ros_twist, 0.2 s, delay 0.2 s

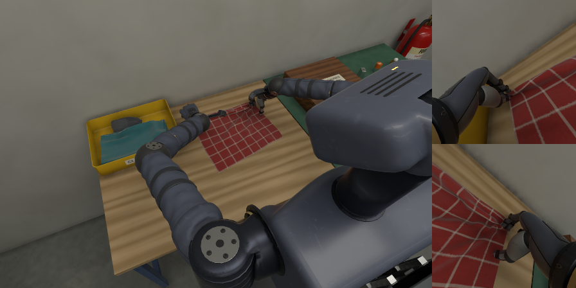R 676 -241 18, -8 0 -100, 100 -1 -8, 60, tips 15 9 124, 24 82 125, 6 86 124, -10 41 63, -21 39 58. L 731 66 33, 32 -1 -95, -95 1 -32, 0, tips 16 -38 125, 24 -50 126, 5 -46 125, -10 -43 56, -22 -42 51. Base. Camera -8 267 875, 54 -23 -81, -41 -91 -1

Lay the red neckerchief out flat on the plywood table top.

right_twist: {linear: {x: 0.021, y: -0.006, z: 0.003}, angular: {x: 0.03, y: 0.12, z: 0.01}}
right_gripper: {position: 0.071}
right_thumb: {thumb_x: 0.000, thumb_y: 0.000, thumb_z: 0.000}
right_index: {index_x: 0.002, index_y: -0.014, index_z: 0.004}
right_middle: {middle_x: 0.004, middle_y: -0.007, middle_z: 0.005}
right_ring: {ring_x: 0.000, ring_y: 0.000, ring_z: 0.006}
right_little: {little_x: 0.000, little_y: 0.000, little_z: 0.000}
left_twist: {linear: {x: 0.029, y: 0.000, z: -0.017}, angular: {x: 0.01, y: 0.12, z: 0.00}}
left_gripper: {position: 0.000}
left_thumb: {thumb_x: 0.000, thumb_y: 0.000, thumb_z: 0.000}
left_index: {index_x: 0.000, index_y: 0.000, index_z: 0.000}
left_middle: {middle_x: 0.000, middle_y: 0.000, middle_z: 0.000}
left_ring: {ring_x: 0.000, ring_y: 0.000, ring_z: 0.000}
left_little: {little_x: 0.000, little_y: 0.000, little_z: 0.000}
cmd_vel: {linear: {x: 0.000, y: 0.000}, angular: {z: 0.00}}
